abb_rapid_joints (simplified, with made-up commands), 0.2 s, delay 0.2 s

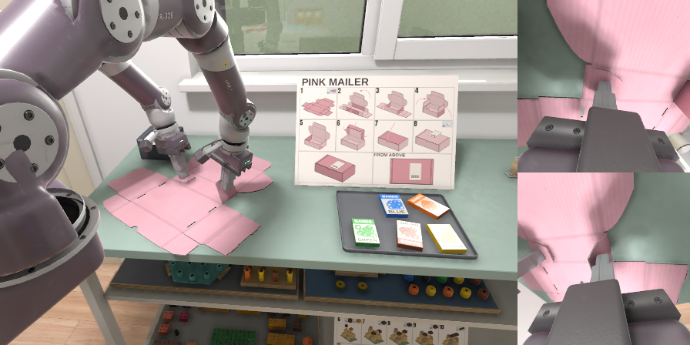R joints -6 63 17 72 33 27 -14, 540 -86 52, 7 26 -96, -16 -95 -27, 0. L joints -6 77 11 53 20 39 -19, 573 92 20, 1 -21 -98, -16 -96 21, 0. Torso joints 736. Base. Camera -47 -510 524, 74 42 -52, 47 -88 -4
T_ROB_R: MoveAbsJ [-5.6,62.7,16.7,71.5,33.5,27.2,-14.3], v10, fine, tool0;
T_ROB_R: g_MoveTo 0.0;
T_ROB_L: MoveAbsJ [-5.5,76.8,11.0,53.1,19.6,38.7,-19.0], v10, fine, tool0;
T_ROB_L: g_MoveTo 0.0;
Set_torso [736.0];
Set_base [0.0,0.0,0.0];

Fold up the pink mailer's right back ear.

T_ROB_R: MoveAbsJ [-10.5,70.4,12.5,66.0,23.5,27.6,-0.3], v200, fine, tool0;
T_ROB_L: MoveAbsJ [-5.6,77.9,11.2,52.6,20.0,38.0,-19.4], v30, fine, tool0;
Set_base [-0.1,-0.2,0.0];
